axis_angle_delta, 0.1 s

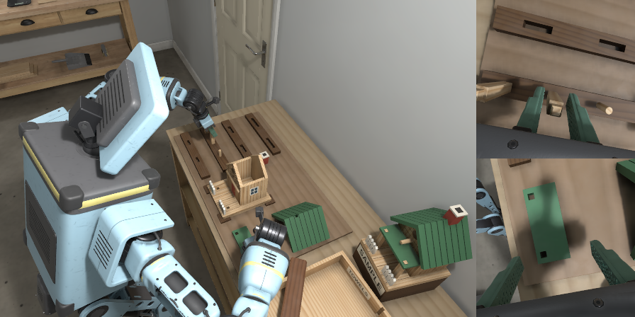R 365 -376 935, 10 33 -94, 96 -28 1, 90. L 602 164 939, 33 -9 -94, -28 -96 0, 30. Base. Camera -25 -730 1923, 45 52 -73, 75 -66 0

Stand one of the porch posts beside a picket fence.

right position: 0.0 0.0 0.0
left position: 0.0 0.0 0.0; gripper: 0.0
